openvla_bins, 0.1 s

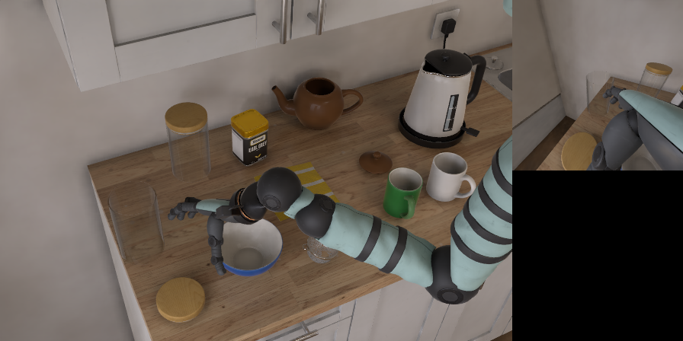R -116 149 1122, -38 85 35, -56 -52 64, 96, tips 15 -37 107, 29 132 104, 5 133 105, -19 133 102, -45 125 82. Base. Camera 1042, 0 -72 -69

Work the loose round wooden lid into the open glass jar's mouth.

128 138 131 134 126 122 255 128 128 128 128 128 128 128 128 128 128 128 128 128 128 128 128 128 128
